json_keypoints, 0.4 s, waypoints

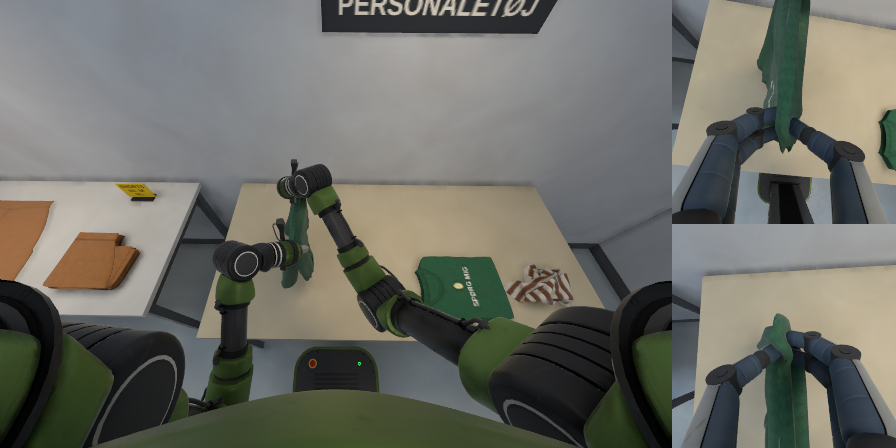R 632 133 1201, 54 0 -84, 3 -100 2, 2, tips 0 -9 142, 12 10 145, -12 10 145. L 421 132 1201, 54 -1 -84, 2 -100 2, 3, tips 0 10 142, 12 -10 145, -12 -10 144. Base. Head 0 57. Camera 104 4 1831, 54 0 -84, 0 -100 0
{"right": {"points": [566.9, 132.6, 1301.6, 631.5, 143.5, 1200.5, 632.1, 121.8, 1200.9], "thumb": [0.0, -8.9, 142.5], "index": [11.5, 9.8, 144.6], "middle": [-11.5, 10.0, 144.7]}, "left": {"points": [356.0, 132.5, 1302.0, 420.9, 120.2, 1201.2, 420.4, 143.3, 1200.6], "thumb": [0.0, 10.3, 141.9], "index": [11.5, -10.1, 144.6], "middle": [-11.5, -9.7, 144.1]}, "base": [0.0, 0.0, 0.000], "head": [0.001, 1.002]}

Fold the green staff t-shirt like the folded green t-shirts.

{"right": {"points": [566.3, 134.1, 1301.6, 631.4, 143.9, 1200.7, 631.9, 123.9, 1201.1], "thumb": [0.0, 14.3, 129.4], "index": [11.5, -9.1, 135.6], "middle": [-11.5, -8.7, 135.8]}, "left": {"points": [355.7, 132.6, 1302.7, 420.3, 121.9, 1201.7, 419.7, 141.8, 1201.2], "thumb": [0.0, -11.5, 129.1], "index": [11.5, 7.3, 136.3], "middle": [-11.5, 8.2, 135.5]}, "base": [-23.4, -92.6, 0.037], "head": [-0.001, 1.003]}
